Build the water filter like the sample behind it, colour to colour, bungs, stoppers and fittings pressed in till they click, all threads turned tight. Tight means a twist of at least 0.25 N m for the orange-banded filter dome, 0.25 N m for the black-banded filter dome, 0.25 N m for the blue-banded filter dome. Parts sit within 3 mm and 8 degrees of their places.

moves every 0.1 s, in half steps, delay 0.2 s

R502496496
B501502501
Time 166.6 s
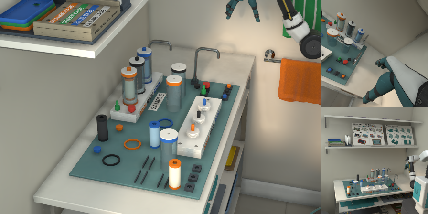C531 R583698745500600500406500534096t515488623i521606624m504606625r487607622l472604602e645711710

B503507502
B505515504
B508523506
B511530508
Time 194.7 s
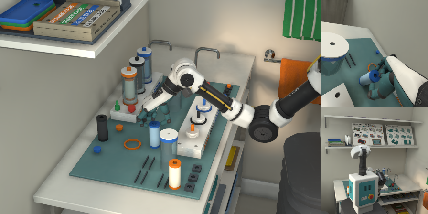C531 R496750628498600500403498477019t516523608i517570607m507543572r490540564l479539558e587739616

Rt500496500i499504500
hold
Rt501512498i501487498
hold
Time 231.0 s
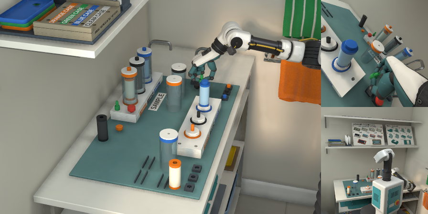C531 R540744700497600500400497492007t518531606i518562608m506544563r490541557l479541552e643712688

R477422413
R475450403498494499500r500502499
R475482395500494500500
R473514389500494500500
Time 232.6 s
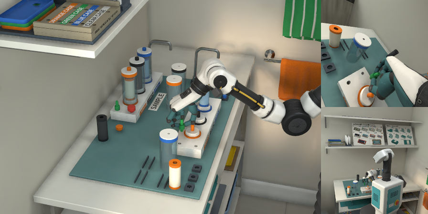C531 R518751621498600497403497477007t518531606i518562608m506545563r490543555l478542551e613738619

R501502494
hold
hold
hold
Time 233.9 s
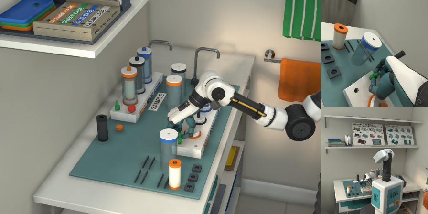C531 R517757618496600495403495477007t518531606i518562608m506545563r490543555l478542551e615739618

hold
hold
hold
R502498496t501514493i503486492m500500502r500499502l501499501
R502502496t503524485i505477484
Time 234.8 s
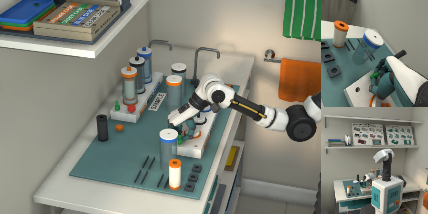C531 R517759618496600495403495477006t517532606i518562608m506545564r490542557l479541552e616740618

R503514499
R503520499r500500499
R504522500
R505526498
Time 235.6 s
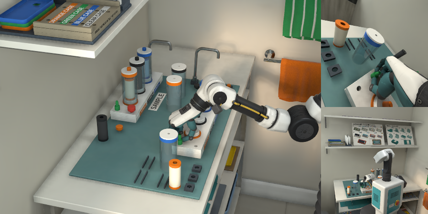C531 R518760618494600495403493477006t517534604i518564606m506545563r490543556l478542551e617740618

R496500498501500498500t505529481i507468479
R496498498502500496500
hold
hold
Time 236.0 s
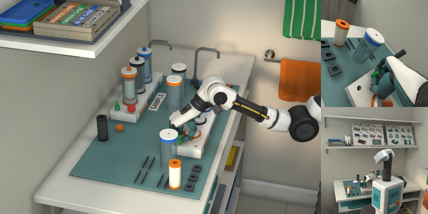C531 R518759618495600496403494477006t517534605i518564606m506546563r490543556l478542551e616741618

hold
hold
R499500497501500498500t503521488i504477488
R502500496t501505498i501494498
R502498496t500498500i500501500
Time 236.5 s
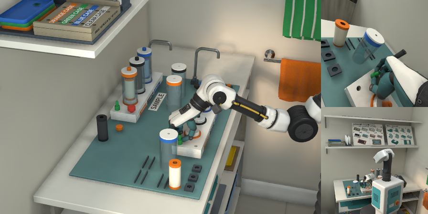C531 R518759618495600496403494477006t517534605i518564607m506546563r490543556l478542551e616740618

R503496497t500497499i499505499
R503484497t499492500i499508500m500500501r500500501l500500501
R503470497t499487502i498511500m500499505r500498504l500498504
R501448498t499490502i499505500m500498507r500499503l500499503
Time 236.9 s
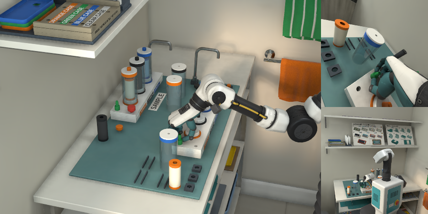C531 R518759618496600496403495477012t517530605i518568607m506546563r490543556l478542551e616740618

R501436498t500496501i500501501m500498507r500498506l500499504
R500440500m500499507r500499505
R501458498r500500504l501498504
R501476498r500500502l501498503
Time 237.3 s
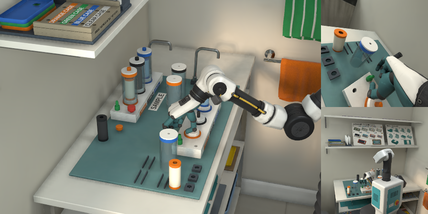C531 R518748618496600496403495477022t517521607i517572608m506543571r490540562l478541555e612737618

Ri499500500r500500502l501499503
Rm500500501
Rr500500502
hold
R501498498
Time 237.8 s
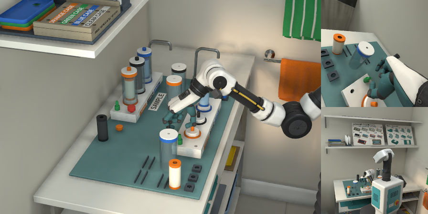C531 R517746618496600496403495477021t517522607i517572608m506543574r490541566l479539559e611736618

hold
Re505490504
R503498499e509482504
Re512476503
R503502497e514476504
Re514472504
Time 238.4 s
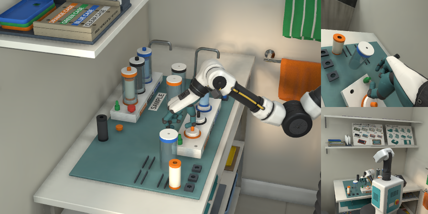C531 R517746618496600496403495477021t517522607i517572608m506543574r490541566l479539559e613734618

R501498498500500500500e514466502
Re516462503
Re516460503
Re516460503
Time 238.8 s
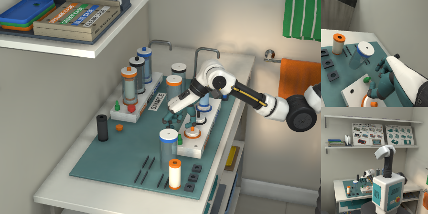C531 R517746618496600496403495477021t517522607i517572608m506543574r490541566l479539559e615727618

Re514460502
Re513458501
Re513458501
Re510458502
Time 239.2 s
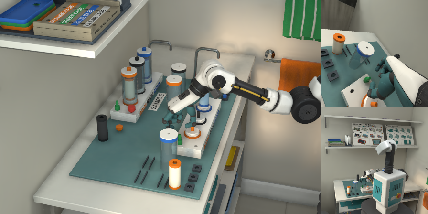C531 R517746618496600496403495477021t517522607i517572608m506543574r490541566l479539559e618719618

Re508460501
Re506462501
R503498497e505468502
Re504472502
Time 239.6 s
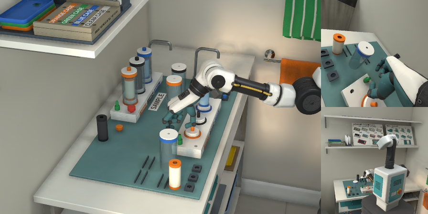C531 R517746618496600496403496477021t517522607i517572608m506543574r490541566l479539559e620711618

R503496499e504478502
Re501484503
R501494498
hold
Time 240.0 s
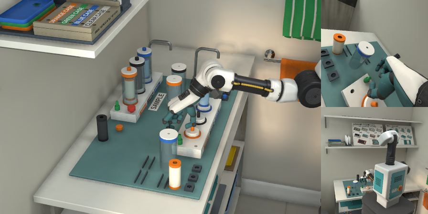C531 R517746618496600496403496477021t517522607i517572608m506543574r490541566l479539559e621706618

hold
hold
hold
hold
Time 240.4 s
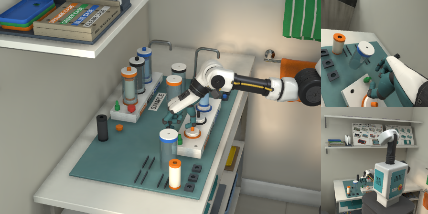C531 R517746618496600496403495477021t517522607i517572608m506543574r490541566l479539559e621706618

hold
Rt500498503i500503505m500500503
Rt501491512i501513514m499504520
Rt501478517i501525516m498520540
Rt500471513i506526511m499550545
Rt499475505i506519503m500552531
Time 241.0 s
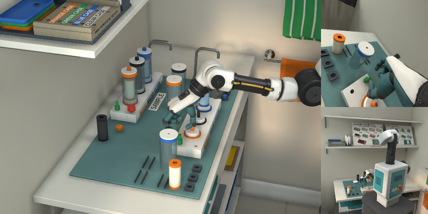C531 R517746618496600496403495477038t517513618i517586621m505546594r490541566l479539559e621706618

Rt498486500i506509500m502544512
Ri503504499m502523501
hold
Rt499505501i500496501m500495500
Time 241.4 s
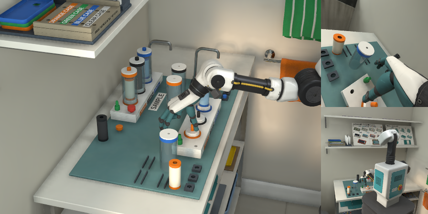C531 R517746618496600496403495477096t516488623i523605624m506603626r490541566l479539559e621706618

R491490496500496500500t499514501i500489500m500488500
R477482492500490500500t499514501i500490500m500488500
R459464484503480499500t500505500m500495500
R446452474503470497500t500503500m500495500
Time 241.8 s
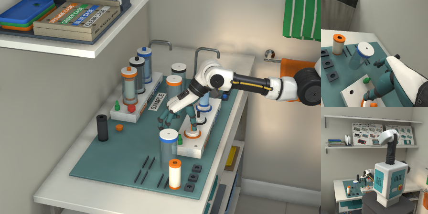C531 R515745618496600496404495474079t515500625i523593626m506595625r490541566l479539559e618704618

R447438457503462497500t500504500m500497500
R462436443503458497500t501518500i500494500m500492499r500500498l500500499
R487444431503456499500t500506500i500497500m500497500r500499500l501500500
R511460426504456500500t500497500i500499500m500501500l500500501
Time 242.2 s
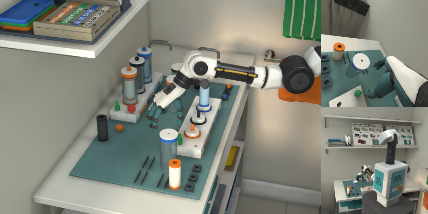C531 R505735610499600498412498452069t515506625i523591626m506590625r490541566l479539559e604691616

R524478436503466499500m500503501r500500501
R523486453502478501500m500502500
R515494476500490500500
hold
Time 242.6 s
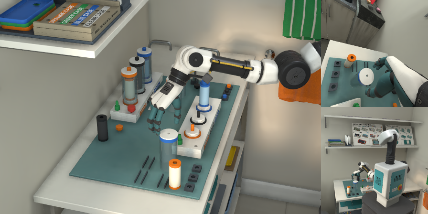C531 R508730598500600500426500432071t515504625i523590626m506591626r490540566l478539560e603688611

hold
R503496499500500500500
hold
R503500497
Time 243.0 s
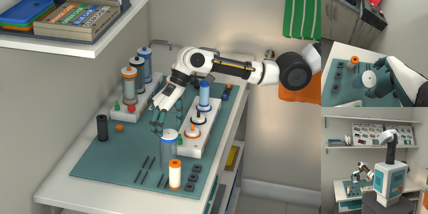C531 R508730597500600500428500431071t515504625i523590626m506590625r490540566l478539560e603688610

R502508496
R502520496
R501534498502500501500
R503540499
R503532499
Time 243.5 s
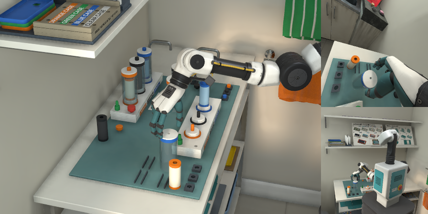C531 R508733597500600500428500431071t515504625i523590626m506590625r490540566l478539560e603688610

R503518497500500500500
R503506499
R503500499
hold
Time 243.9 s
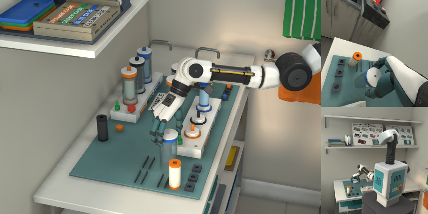C531 R509739597500600500428500431071t515504625i523590626m506590625r490540566l478539560e603689610

hold
Rt500509500i500490500m500489500
Rt500511500i500489500m500488500
Ri500489500m500488500
Rt500510500i500488500m500488500
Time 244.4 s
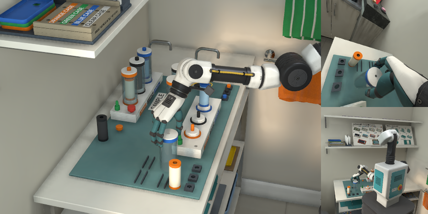C531 R508740597500600500428500431063t515507625i523585626m506585625r490540566l478539560e603689610

Rt500502500i500499500m500499500
Rt501513498i499495499m500495498r500500498l501500498
Rt502525496i499492498m500492497r500500497
Rt502528495i499488498m499488497l501500497
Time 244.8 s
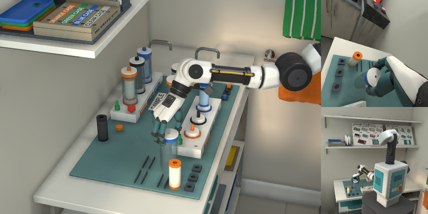C531 R508739597500600500428500431053t515510625i524579626m506579626r490540566l478539560e603689610

R503488499t502529494i499485497m499485496r500500497l501500497
R504476502m499484496r500500497
R507454510500498500500l501500498
R515428526500496500500i499485498r500500497l500500498
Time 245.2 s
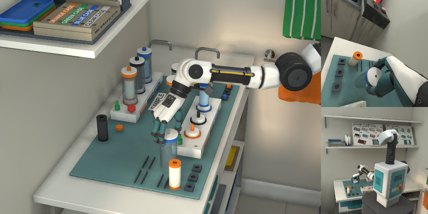C531 R509739597500600500428500431051t515513624i524579625m506579625r490540563l479539556e603689611

R522408543500494500500
R527400556500492500500t501529494r500501497l500500498
R532408571500490500500
R539426585500488500500r500501498l500501498
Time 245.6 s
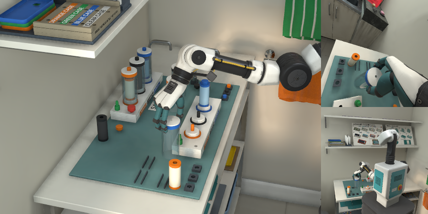C531 R511725604500600500430500429050t516513625i524578625m506578625r490540560l479539554e604690616

R545444599501488498500
R548454603501486498500
R547458604501486498500r500501499l500501499
R547458604498486499500
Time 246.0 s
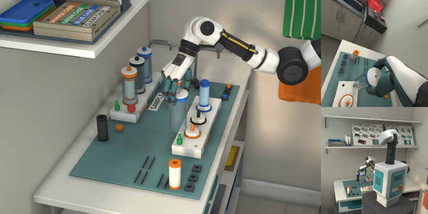C531 R519712621500600501435500424050t515513625i524578625m506578625r490541557l479540552e606691631

R547458604498486499500
R547458604500486500500r499501499l500501499
R546458604501486498500
R547458604501486498500
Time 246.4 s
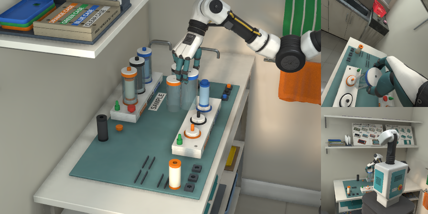C531 R528704643500600500443500418050t515513625i524578625m506578625r490542557l478541551e610688651

R546464602500486500500
R545480599500488500500
R539496583500490500500
R528506559500492500500
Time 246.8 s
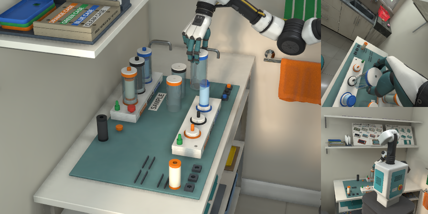C531 R537697664500600500452500413050t515513625i524578625m506578625r490542556l478542551e616680668

R517506532
R507502510
R503498499
hold
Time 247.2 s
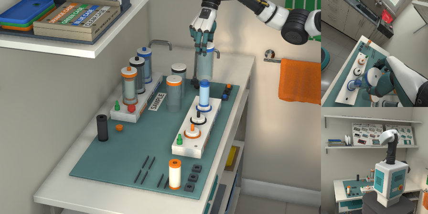C531 R542699675500600500456500410050t515513625i524578625m506578625r490542556l478542551e619677672

hold
R503500497501500498500
R503508497
R504524495
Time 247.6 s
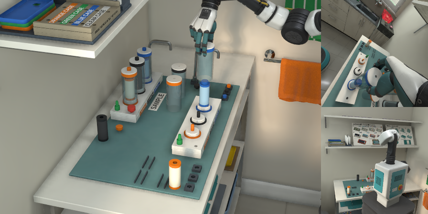C531 R541699675500600500455500410050t515513625i524578625m506578625r490542556l478542551e619678672

R504540495
R503554497
R503566497
R503570499
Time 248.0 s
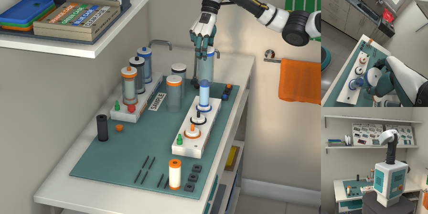C531 R542706675501600500455501410050t515513625i524578625m506578625r490542556l478542551e621681671

R503570497
R503562497
R503550497
R503532499
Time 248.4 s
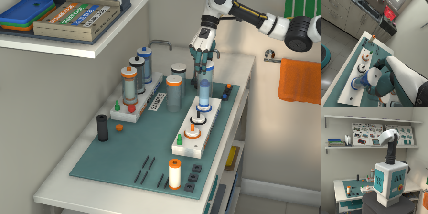C531 R542720675501600500456501410050t515513625i524578625m506578625r490542556l478542551e622685669

R503518497i498485498m501486497r500501500
hold
hold
R505498498
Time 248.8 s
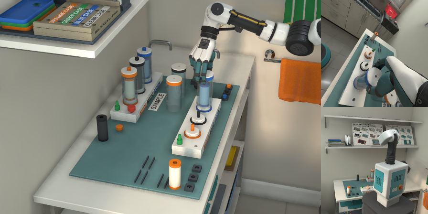C531 R542727674501600500456500410050t514513625i524578626m506579625r490543556l478542551e622686668

hold
hold
R504498500500522500500
R504498500500548500500
R504498500502576501500
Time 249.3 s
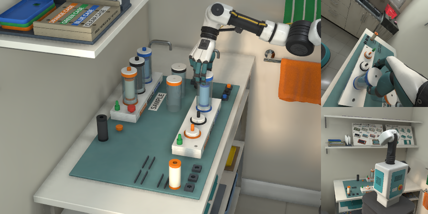C531 R542727674500600500455500411050t514513625i524578626m507579625r490543556l478542551e624687668

R504498500500592500500
R503498497500598500500
R503498497500602500500t504528494i498485497m499484496
R503498497500604500500
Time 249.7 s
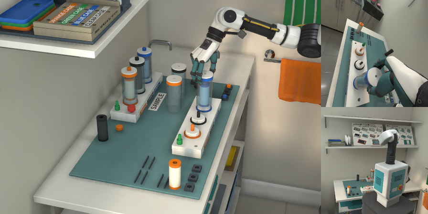C531 R542727675501600500416500445050t513514624i524579626m507579626r490543556l478542551e638693673

R503498497500608500500
R503498497500616500500
R503498497503620499500
R503498499503622499500
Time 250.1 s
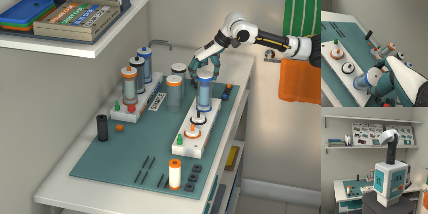C531 R542727675500600499401501513050t514514624i524579625m507579626r490543556l478542551e641703663

R503498497501624498500
R503498497500622500500
R503498499501622498500
R503498499501622498500
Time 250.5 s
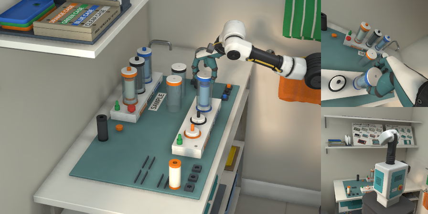C531 R542727675500600499434501576050t515513624i524579625m507579626r490543556l478542551e632708646

R503498497503622499500
R503498497503618499500
R503498497500604500500
R503498497500582500500
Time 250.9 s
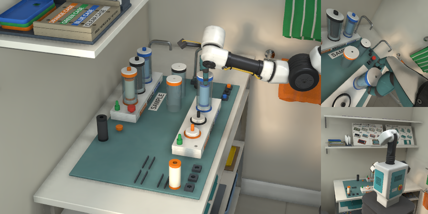C531 R542728675500600500522500598050t515513624i524578625m507578625r490543556l478542551e610696632

R503496497500546500500
R503496497500518500500
hold
hold
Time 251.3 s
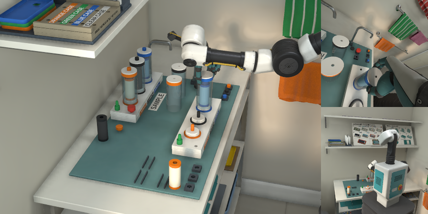C531 R542728675500600500564500577050t515513624i524578625m507578625r490543556l478542551e602687631

R503498499t502521497i499490499m500490498
R501498498500496500500t500506500i500497500m500497500
R502498496500494500500t500499500i500501500m500501500
R503498497500486500500t500497500i500503500m500503500
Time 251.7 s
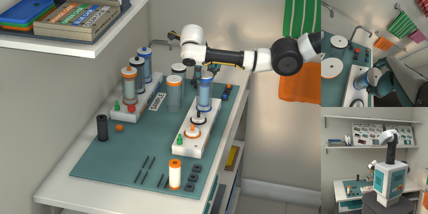C531 R542728675500600500564500577051t515512625i524579625m507579626r490543556l478542551e602686631

R502498496500460500500t500495500i500505500m500505500
R501498498502432501500t499496500i500505500m500505500r500500503l500499501
R503496499502410501500t499498500m500503500r500497506l501498505
R504494500500398500500t500501500i500501500r500499504l500498504
